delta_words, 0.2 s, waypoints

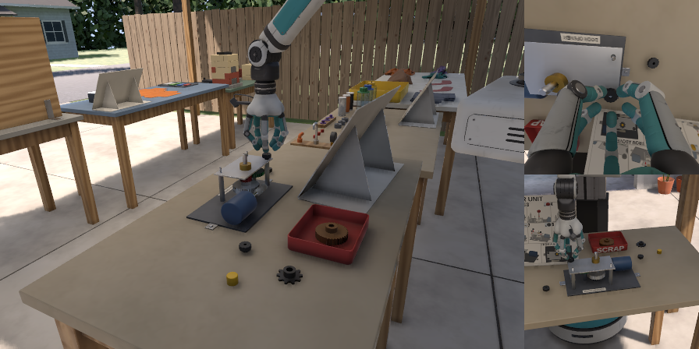R 5 306 991, 0 100 0, 97 0 23, 35, tips 0 -26 147, 25 -8 147, 15 20 146, -15 21 147, -24 -8 147. Camera 438, -1 37 93, 100 3 0

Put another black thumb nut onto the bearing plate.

R up 7 away 12 ccw 22 open 1t500501500i500500500m500500501r500501500l500500500
